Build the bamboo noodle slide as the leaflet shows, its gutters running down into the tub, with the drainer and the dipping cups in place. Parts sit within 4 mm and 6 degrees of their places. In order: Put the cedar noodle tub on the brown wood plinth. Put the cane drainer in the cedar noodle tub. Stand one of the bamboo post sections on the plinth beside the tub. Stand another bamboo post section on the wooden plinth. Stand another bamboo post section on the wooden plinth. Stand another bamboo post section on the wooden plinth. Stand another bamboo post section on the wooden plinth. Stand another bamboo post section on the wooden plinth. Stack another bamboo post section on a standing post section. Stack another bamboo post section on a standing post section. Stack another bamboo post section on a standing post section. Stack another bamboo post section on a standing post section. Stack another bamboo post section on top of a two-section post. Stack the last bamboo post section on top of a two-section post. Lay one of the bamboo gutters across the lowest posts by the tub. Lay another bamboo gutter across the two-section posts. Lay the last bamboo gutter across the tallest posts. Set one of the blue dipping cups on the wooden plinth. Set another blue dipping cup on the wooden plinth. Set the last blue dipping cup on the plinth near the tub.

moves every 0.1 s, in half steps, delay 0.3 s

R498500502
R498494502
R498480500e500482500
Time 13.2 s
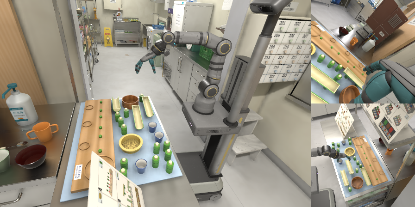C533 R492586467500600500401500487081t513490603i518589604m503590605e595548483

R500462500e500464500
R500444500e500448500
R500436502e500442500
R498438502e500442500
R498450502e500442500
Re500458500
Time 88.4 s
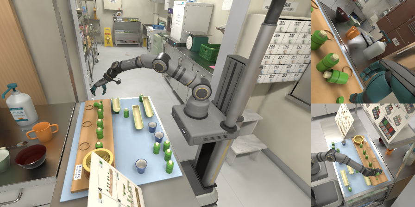C533 R415635482480598505416486448043t513512605i518567606m503567605e513571464

R499512474520454507500
R499514476520456507500
R501516478518458509500
R501514482516464509500
R500514488512470506500
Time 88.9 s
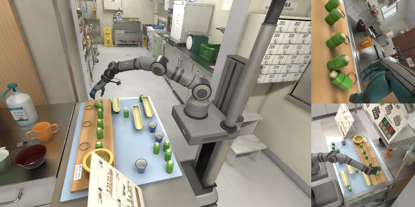C533 R414637477475596512437493423043t513512605i518567606m503567605e511575464

R500510494508478506500
hold
R500504498502494502500
hold
hold
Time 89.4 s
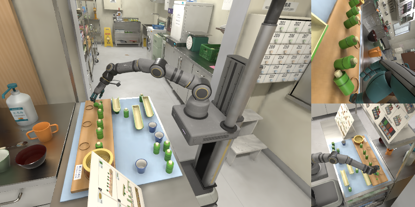C533 R414640474467593515457499410043t513512605i518567606m503567605e509578464

R500498500
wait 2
R500510500
R500522500502498498500
R500536500
R500542500
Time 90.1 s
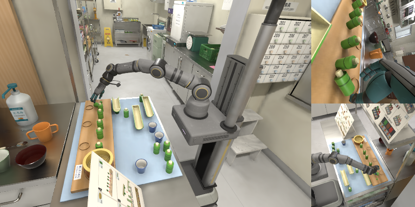C533 R414641474466593515459500409043t513512605i518567606m503567605e509579464

R500544500500500500500
R500538500
R502528500
R500518500
R500510500
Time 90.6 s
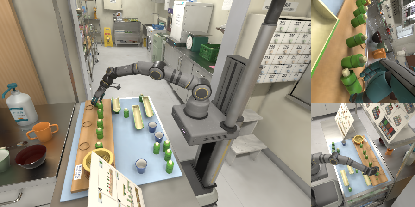C533 R414647474466593516460501408043t513512605i518567606m503567605e508582464

hold
hold
Rt500504500i500497500m500497500
Rt500506500i500494500m500495500
Rm500495500
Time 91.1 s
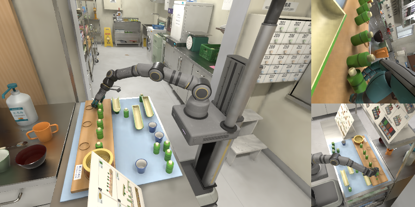C533 R414651474466593515460501408043t513512605i518567606m503567605e508584465

Rt500505500i500493500m500495500
Rt500504500i500493500m500495500
Rt500504500i500493500m500495500
Rt500499500i500498500m500494500
Rt500504499i500495498m500499499
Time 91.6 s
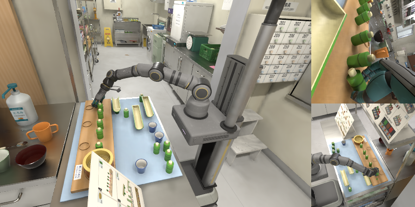C533 R414651474466593515460501408030t513517605i518560606m503561605e508584465

Rt501511498i500493498m500499499
Rt501517496i500491497m500498498
Ri500491498m500497499
Ri499490498m500496499
Ri499489497
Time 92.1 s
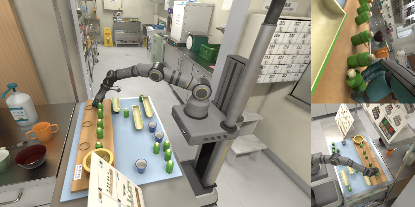C533 R414651474466593515460501408028t513517605i518557606m503558605e508584465

hold
hold
R500478500
R500454500
R502424498500502498500
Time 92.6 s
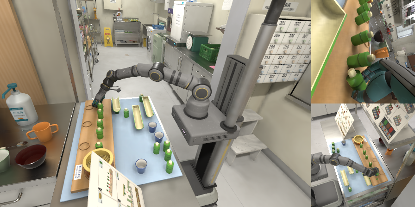C533 R414651474466593515460501408027t513518604i518557606m503558605e508584465

R508406498498504496500
R522412499491518484500
R536430501485532471500e518450493
R544454504478542463500
R546472504474548459500
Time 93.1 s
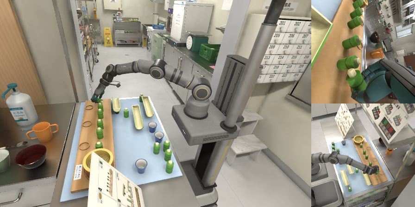C533 R415640473467593515459501409027t512518604i518557606m503558605e509579464

R544484508470550459500
R544490508468550461500
R544496512464550462500
R543500516461550466500
R539508522459550468500
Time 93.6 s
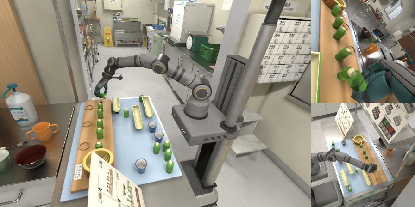C533 R424632474494600505435500424027t512518604i518557606m503558605e512572463

R533514529457550470500
R519520535455548474500
R502526538453548478500
R486526537453550480500
R474526537451550484500
